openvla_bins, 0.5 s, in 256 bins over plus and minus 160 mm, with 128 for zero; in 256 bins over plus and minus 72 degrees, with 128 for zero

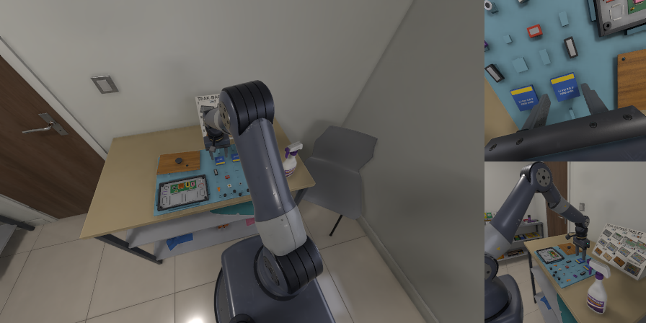R -113 -28 828, 0 63 77, -97 19 -15, 58. Base. Camera 676, 0 -63 -77

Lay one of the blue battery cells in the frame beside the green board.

127 130 129 128 128 128 133 128 128 128
